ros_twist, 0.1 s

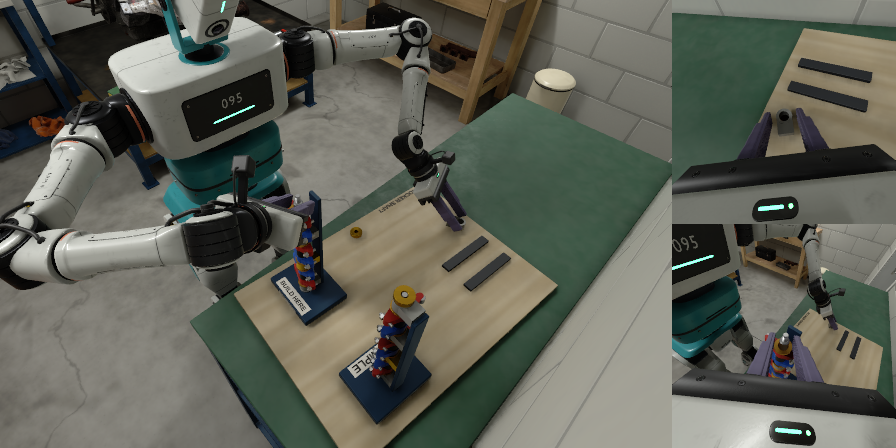R 419 -41 315, -38 73 -57, 89 46 0, 33. L 524 400 36, 61 28 -74, 41 -91 0, 46. Base. Camera 832 -311 835, -49 43 -76, 66 76 1

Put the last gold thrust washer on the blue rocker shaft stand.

right_twist: {linear: {x: 0.001, y: -0.001, z: -0.010}, angular: {x: 0.00, y: 0.00, z: 0.00}}
right_gripper: {position: 0.047}
left_twist: {linear: {x: 0.000, y: 0.000, z: -0.006}, angular: {x: 0.00, y: 0.00, z: 0.00}}
left_gripper: {position: 0.006}
cmd_vel: {linear: {x: 0.000, y: 0.000}, angular: {z: 0.00}}
